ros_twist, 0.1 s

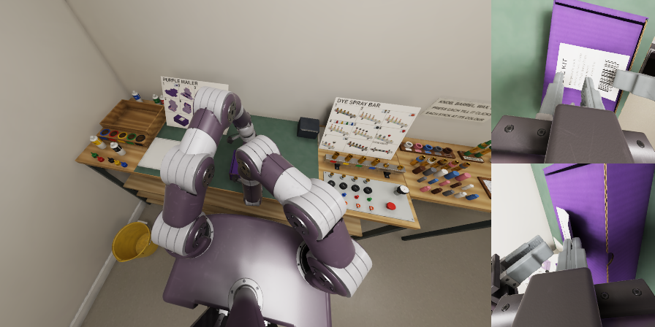R 430 40 962, 86 5 -51, -51 -3 -86, 0. L 507 63 990, 2 -27 -96, -100 -7 0, 28. Base. Camera 11 13 1684, 52 10 -85, 19 -98 0

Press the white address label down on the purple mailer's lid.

right_twist: {linear: {x: 0.005, y: 0.005, z: -0.015}, angular: {x: 0.00, y: 0.00, z: 0.00}}
right_gripper: {position: 0.000}
left_twist: {linear: {x: -0.020, y: -0.026, z: -0.114}, angular: {x: 0.00, y: 0.00, z: 0.00}}
left_gripper: {position: 0.028}
cmd_vel: {linear: {x: 0.000, y: 0.000}, angular: {z: 0.00}}
